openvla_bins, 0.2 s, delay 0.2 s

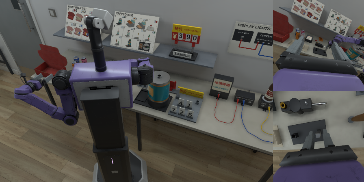R -234 -97 1760, 15 48 86, 94 19 -27, 32. L -627 -103 1397, 39 -57 72, 90 6 -44, 94. Base. Camera 1977, -4 -75 -66

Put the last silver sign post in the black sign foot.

157 109 112 126 114 120 87 128 128 128 128 128 128 255 128 128 128
